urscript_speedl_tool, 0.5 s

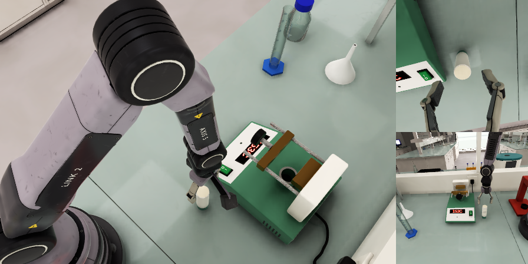R 7 754 270, -1 100 0, -68 0 -74, 60. Camera 889, 0 88 47, 100 1 0

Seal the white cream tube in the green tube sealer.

speedl(in_tool([-0.001, 0.001, 0.090, 0.00, 0.00, 0.00]), a=5)
rq_move(200)
